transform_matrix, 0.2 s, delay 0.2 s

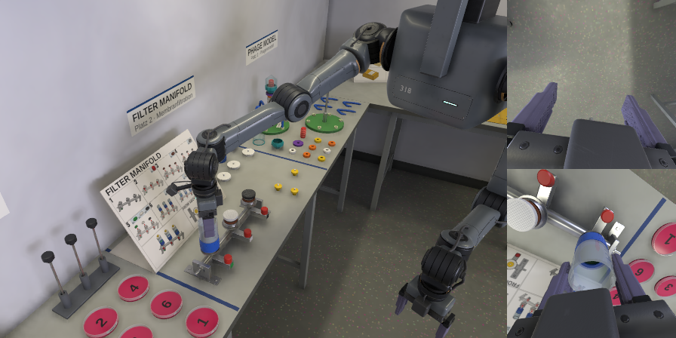R 692 -266 163, 0 0 -100, 47 89 0, 56. L 437 275 61, 0 0 -100, 0 -100 0, 94. Base. Camera 1116 437 904, -54 -63 -56, -76 65 0
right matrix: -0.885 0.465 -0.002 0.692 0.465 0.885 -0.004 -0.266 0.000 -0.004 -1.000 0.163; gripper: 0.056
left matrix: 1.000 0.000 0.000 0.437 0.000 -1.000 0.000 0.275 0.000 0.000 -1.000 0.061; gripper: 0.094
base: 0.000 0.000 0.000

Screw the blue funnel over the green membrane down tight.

right matrix: -0.240 0.971 -0.004 0.693 0.971 0.240 -0.001 -0.266 0.000 -0.005 -1.000 0.163; gripper: 0.046
left matrix: 1.000 0.000 0.000 0.438 0.000 -1.000 0.000 0.275 0.000 0.000 -1.000 0.061
